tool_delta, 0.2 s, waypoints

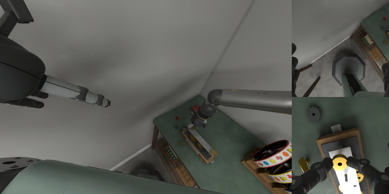R 324 644 298, 0 100 0, 94 0 34, 18, tips 0 -20 144, 23 78 145, 0 16 146, -23 79 144. L -163 156 139, 6 91 42, 99 0 -15, 126, tips 0 76 145, 23 -74 147, 0 -74 147, -23 -74 147. Base. Camera 750, 0 74 67, 100 0 0

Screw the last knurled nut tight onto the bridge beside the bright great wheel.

R499500504500500500486t500511496i500500500m500482493r500500500 L500500500 B500500500
